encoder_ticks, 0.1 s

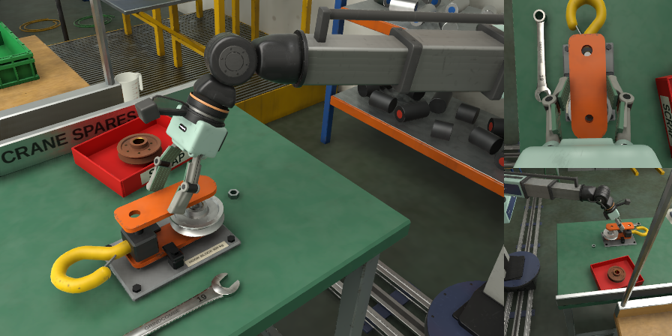R joints 27 95 138 138 16 -65 150, 830 -330 115, 55 0 -84, 0 -100 0, 55. Torso joints 603. Base. Camera 1075 203 581, -49 -64 -59, -79 61 0
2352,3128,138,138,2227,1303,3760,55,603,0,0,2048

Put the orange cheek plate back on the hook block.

2353,3127,137,137,2228,1305,3759,46,603,0,0,2048
